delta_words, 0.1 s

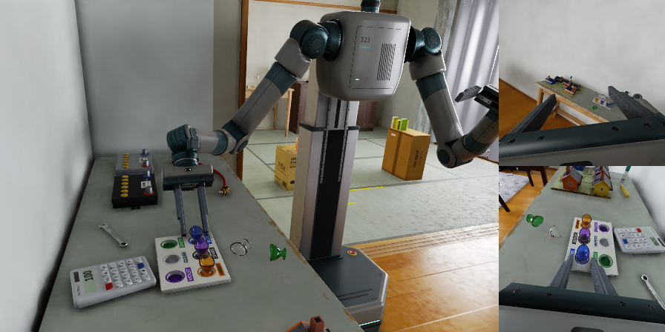R -116 415 726, 23 69 -69, -95 0 -31, 42. L 584 115 818, -76 7 -65, -61 -42 67, 128. Camera 443, 1 32 95, 100 -4 0

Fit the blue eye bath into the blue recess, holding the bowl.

R right 0 tipaway 0 L right 0 tipaway 0
